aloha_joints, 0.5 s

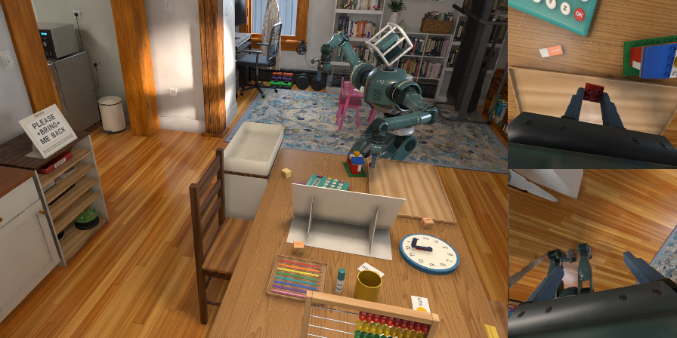R joints -7 129 31 122 -47 84 -136, 321 -266 1054, 0 0 -100, 0 -100 0, 110. L joints 96 72 -99 72 -88 88 -39, 462 543 873, 0 1 -100, -63 -78 -1, 31. Torso joints 304. Base. Camera 1588 1885 1768, -30 -82 -49, -94 34 1
[1.682, 1.261, -1.720, 1.256, -1.537, 1.543, -0.688, 0.28, -0.131, 2.257, 0.533, 2.137, -0.819, 1.468, -2.379, 1.00, 0.304, 0.000, 0.000, 0.000]

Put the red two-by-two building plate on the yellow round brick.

[1.746, 1.271, -1.768, 1.659, -1.525, 1.543, -0.069, 0.18, -0.130, 2.257, 0.534, 2.136, -0.818, 1.470, -2.380, 1.00, 0.304, 0.000, 0.000, 0.000]
